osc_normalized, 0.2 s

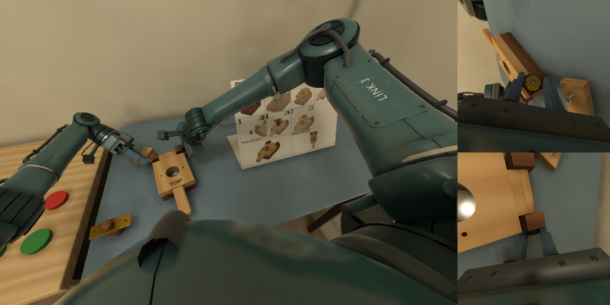R 533 9 44, 45 28 -85, 85 16 50, 25. L 516 151 42, -48 -66 -58, 70 12 -71, 35. Base. Head -18 48. Camera 104 -24 466, 64 -21 -74, -31 -95 0

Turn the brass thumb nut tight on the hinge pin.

[0.003, 0.001, 0.002, -0.015, 0.072, 0.001, 0.73, 0.003, 0.000, 0.003, 0.016, -0.164, -0.003, 0.69, 0.000, 0.000, 0.000, 0.000, 0.000]
